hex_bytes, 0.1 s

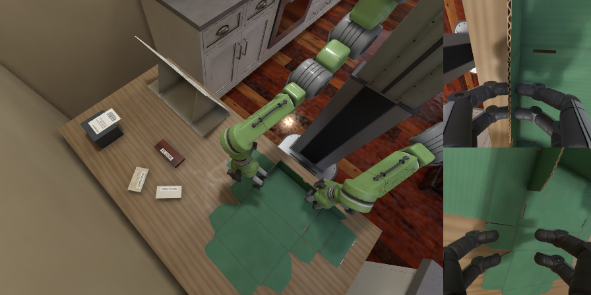R 120 742 198, 27 94 -22, 84 -34 -43, 45, tips 18 -31 131, 18 31 130, -18 31 131, -18 -31 131. L 382 788 156, 0 98 20, -70 15 -70, 0, tips 18 3 129, 18 -11 129, -18 -11 129, -18 3 128. Base. Camera 1625, 2 91 41, 100 -2 0

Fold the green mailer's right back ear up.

7CF7C57E37DD7E88DEA31800800800800800800800800800800800800800800800800800800FFF800800800800800800800800800800800800800800800
